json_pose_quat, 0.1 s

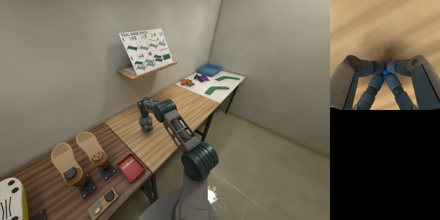R 692 12 26, 0 0 -100, 77 64 0, 12, tips 0 -16 156, 17 0 157, 0 15 156, -15 0 156. Base. Camera 19 130 793, 71 -30 -64, -39 -92 0
{"arm": {"position": [0.692, 0.012, 0.026], "rotation": [0.000, -0.422, -0.906, 0.000], "gripper": 0.012, "thumb": [0.000, -0.016, 0.156], "index": [0.017, 0.000, 0.157], "middle": [0.000, 0.015, 0.156], "ring": [-0.015, 0.000, 0.156]}, "base": [0.000, 0.000, 0.000]}

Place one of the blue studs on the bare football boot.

{"arm": {"position": [0.693, 0.012, 0.042], "gripper": 0.000, "thumb": [0.000, -0.014, 0.155], "index": [0.010, 0.000, 0.154], "middle": [0.001, 0.011, 0.154], "ring": [-0.011, 0.000, 0.154]}}
